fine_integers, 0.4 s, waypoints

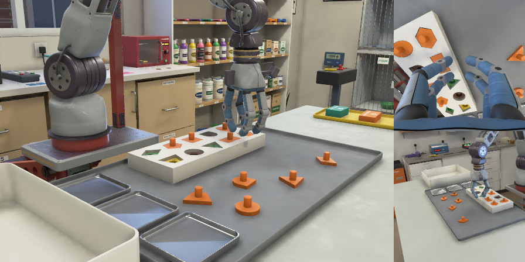R 769 144 83, 1 2 -100, 94 -33 0, 23, tips 18 -20 146, 18 20 146, -18 19 147, -18 -19 146. Base. Camera 1270 -583 318, -64 72 -27, 74 67 1
76926,14437,8335,-25475,-18120,-277,2334,1848,-1973,14637,1842,1962,14626,-1842,1915,14651,-1842,-1905,14646,0,0,0

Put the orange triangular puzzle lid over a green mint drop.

91344,7638,7222,-25511,-18311,-28,2366,1848,-1964,14597,1842,1950,14617,-1842,1950,14661,-1842,-1941,14656,5,11,0
